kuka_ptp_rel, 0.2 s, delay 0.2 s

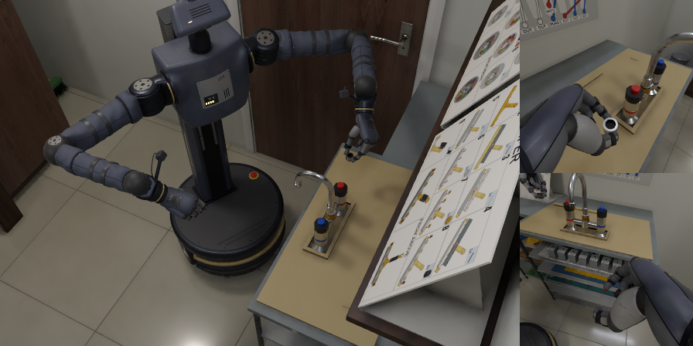R joints 95 80 -90 112 118 -55 7, 457 -253 142, -23 44 -87, 88 47 0, 20, tips 15 22 124, 15 72 125, 6 43 74, -10 41 66, -21 40 59. L joints 73 70 -63 107 88 -52 47, 563 247 151, 1 -57 -82, -100 -1 -1, 11, tips 15 -29 124, 15 -63 126, 6 -45 63, -10 -43 56, -22 -42 51. Torso joints 621. Base. Camera 1499 -530 1556, -57 27 -77, 50 86 -7

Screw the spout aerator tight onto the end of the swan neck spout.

R: PTP_REL {A1 -0.10, A2 -0.10, A3 -0.04, A4 -0.29, A5 0.15, A6 0.00, A7 -0.26}
R: GRIP(20.1)
L: PTP_REL {A1 0.05, A2 -0.25, A3 -0.06, A4 -0.18, A5 -0.13, A6 -0.10, A7 0.07}
L: GRIP(0.0)
SET_base({forward -32.8, left 0.6, turn_left -2.26})
